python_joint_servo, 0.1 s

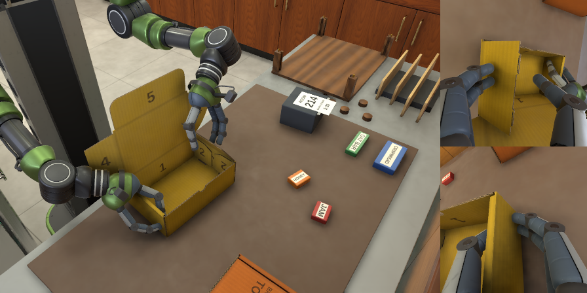R joints -6 -5 77 84 -52 32, 549 -51 49, 71 31 -63, 11 -94 -33, 5, tips 0 -14 144, 12 5 143, -12 12 146. L joints 10 -7 106 63 -83 83, 501 140 156, 36 -32 -88, 9 -92 37, 60, tips 0 39 146, 12 -38 147, -12 -38 146. Torso joints 725. Base. Camera 995 -258 733, -54 49 -68, 67 74 0
right.servo_j([-0.110, -0.085, 1.339, 1.460, -0.904, 0.562])
right.gripper.move(0.005)
right.move_thumb(0.000, -0.014, 0.144)
right.move_index(0.012, 0.005, 0.143)
right.move_middle(-0.012, 0.012, 0.146)
left.servo_j([0.169, -0.120, 1.845, 1.096, -1.450, 1.451])
left.gripper.move(0.060)
left.move_thumb(0.000, 0.039, 0.146)
left.move_index(0.012, -0.038, 0.147)
left.move_middle(-0.012, -0.038, 0.146)
torso.move(0.725)
base.move(0.000, 0.000, 0.000)

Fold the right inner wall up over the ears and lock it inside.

right.servo_j([-0.109, -0.085, 1.339, 1.460, -0.909, 0.561])
right.gripper.move(0.000)
right.move_thumb(0.000, 0.000, 0.137)
right.move_index(0.012, -0.010, 0.135)
right.move_middle(-0.012, 0.005, 0.143)
left.servo_j([0.340, -0.087, 1.861, 1.131, -1.623, 1.422])
left.gripper.move(0.058)
left.move_thumb(0.000, 0.040, 0.145)
left.move_middle(-0.012, -0.033, 0.146)
